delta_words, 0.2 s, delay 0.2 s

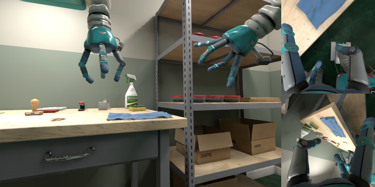R 214 -110 385, -61 54 58, -76 -19 -63, 53, tips 0 -33 123, 96 0 109, 0 33 124, -96 0 109. L -101 -58 334, 6 99 13, 95 -10 30, 53, tips 0 33 123, 96 0 108, 0 -34 123, -96 0 109. Camera 976, 0 -5 100, 100 0 0

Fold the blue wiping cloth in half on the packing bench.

done
